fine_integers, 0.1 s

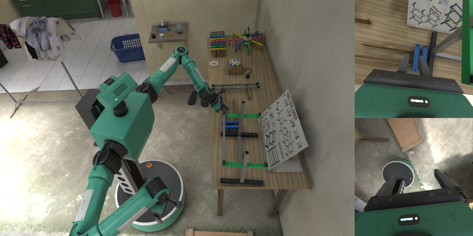R 405 -359 256, 0 0 -100, 0 -100 0, 110. L 548 398 144, 65 16 -74, 25 -97 0, 27. Base. Camera 706 -694 1340, -29 60 -75, 94 31 -11
40462,-35878,25565,-31411,5,31,11000,54767,39772,14438,-28317,-3569,-10885,2741,0,0,0

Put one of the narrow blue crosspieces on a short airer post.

40429,-35890,25555,-31409,6,32,11000,54713,39270,10570,-28480,-3716,-10420,2741,-2,-7,-1
